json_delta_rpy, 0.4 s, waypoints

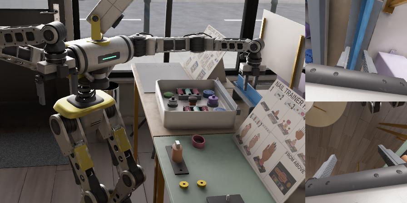R 295 -360 265, 0 0 -100, 0 100 0, 110. L 496 540 114, 0 1 -100, 62 79 0, 32. Base. Camera 1245 -913 740, -63 66 -42, 71 70 4

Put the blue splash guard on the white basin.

{"right": {"position": {"x": 0.0, "y": -0.1, "z": 0.0}}, "left": {"position": {"x": 0.0, "y": -0.3, "z": 0.2}, "rotation": {"roll": 0.0, "pitch": -0.1, "yaw": 0.0}, "grip": 0.00}, "base": {"forward": -0.1, "left": 0.0, "turn_left": 0.0}}
